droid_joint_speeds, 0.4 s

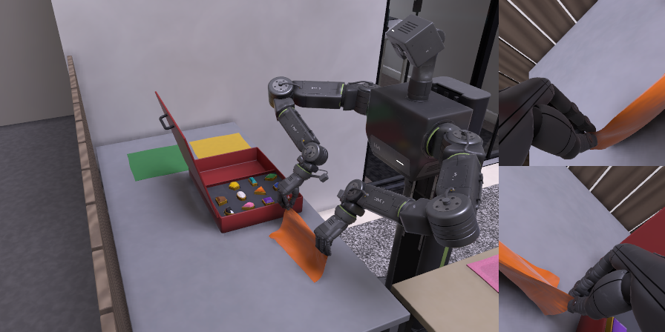R joints 94 38 -120 131 35 -76 108, 431 -98 101, 1 0 -100, 100 0 1, 0, tips 11 31 106, 17 41 105, 4 44 106, -11 38 102, -23 40 92. L joints 88 48 -114 133 32 -76 100, 430 131 101, 1 0 -100, -100 0 -1, 0, tips 12 -29 104, 17 -39 104, 4 -38 105, -11 -38 102, -23 -40 92. Torso joints 728. Base. Camera 978 946 951, -31 -80 -51, -93 37 -2

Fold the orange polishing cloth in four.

[0.30, 0.02, 0.03, 0.17, 0.29, -0.04, 0.02, 1.00, 0.000, 0.000, 0.000, 0.000, 0.000, 0.000, 0.000, 0.000, 0.000, 0.000, 0.000, 0.000, 0.000, 0.000, 0.000, 0.33, 0.03, -0.01, 0.17, 0.30, -0.06, 0.02, 1.00, 0.000, 0.000, 0.000, 0.000, 0.000, 0.000, 0.000, 0.000, 0.000, 0.000, 0.000, 0.000, 0.000, 0.000, 0.000, -0.003, 0.000, 0.000, 0.000]
